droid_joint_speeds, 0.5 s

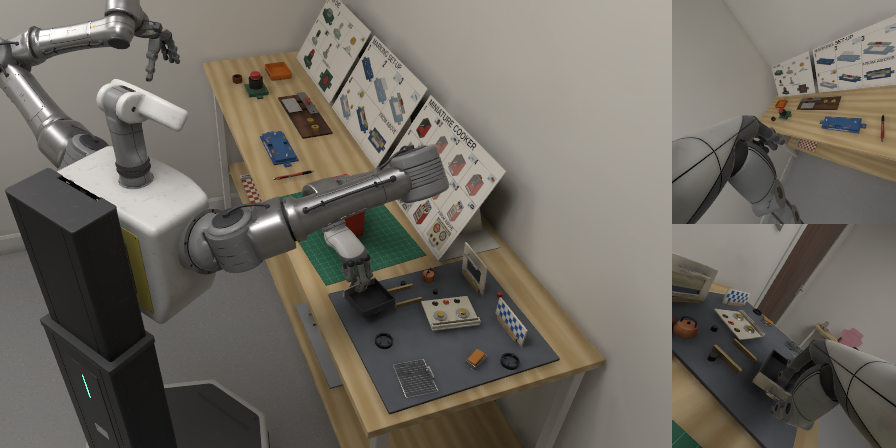R joints 97 61 -116 122 -87 102 6, 383 -337 57, -8 -21 -98, -35 -91 22, 12, tips 16 36 134, 25 64 135, 6 64 135, -11 47 60. L joints 67 102 -24 136 94 -96 74, 465 380 378, 0 0 -100, -95 -32 0, 104, tips 9 10 133, 25 -112 135, 6 -113 135, -11 -113 131. Torso joints 623. Base. Camera -575 -926 1148, 64 44 -63, 59 -81 3

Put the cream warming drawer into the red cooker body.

[0.29, -0.17, -0.02, 0.01, 0.33, 0.00, 0.07, 1.00, 0.000, 0.000, 0.000, 0.000, 0.000, 0.000, 0.000, 0.000, 0.000, 0.000, 0.000, 0.000, 0.00, 0.00, 0.00, -0.01, 0.00, 0.00, 0.00, 0.00, 0.000, 0.000, 0.000, 0.000, 0.000, 0.000, 0.000, 0.000, 0.000, 0.000, 0.000, 0.000, -0.002, 0.000, 0.000, 0.000]
